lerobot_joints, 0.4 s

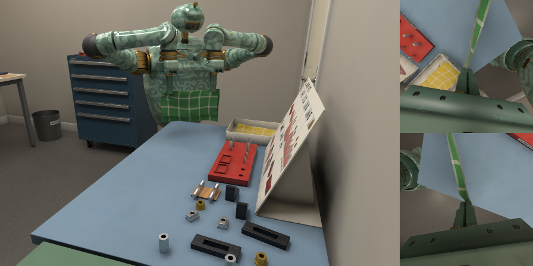R joints 128 44 -91 111 -111 120 -61, 481 -183 196, 2 1 -100, 100 -3 2, 2. L joints 123 12 -86 91 147 -119 29, 489 0 195, 2 0 -100, -100 4 -2, 2. Torso joints 187. Base. Camera 1518 -482 430, -86 36 -36, 38 93 2
{"right_j1.pos": 128.2, "right_j2.pos": 43.9, "right_j3.pos": -91.2, "right_j4.pos": 110.6, "right_j5.pos": -111.2, "right_j6.pos": 119.5, "right_j7.pos": -61.1, "right_grip.pos": 2, "left_j1.pos": 123.2, "left_j2.pos": 11.8, "left_j3.pos": -85.9, "left_j4.pos": 91.4, "left_j5.pos": 146.8, "left_j6.pos": -119.4, "left_j7.pos": 29.2, "left_grip.pos": 2, "t1.pos": 187.4, "forward.pos": 0.0, "left.pos": 0.0, "turn_left.pos": 0.0}

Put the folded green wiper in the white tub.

{"right_j1.pos": 126.9, "right_j2.pos": 37.7, "right_j3.pos": -89.7, "right_j4.pos": 107.1, "right_j5.pos": -113.1, "right_j6.pos": 117.7, "right_j7.pos": -52.4, "right_grip.pos": 2, "left_j1.pos": 121.3, "left_j2.pos": 16.2, "left_j3.pos": -84.1, "left_j4.pos": 90.6, "left_j5.pos": 143.5, "left_j6.pos": -122.7, "left_j7.pos": 20.6, "left_grip.pos": 3, "t1.pos": 187.4, "forward.pos": 0.0, "left.pos": 0.1, "turn_left.pos": 0.0}
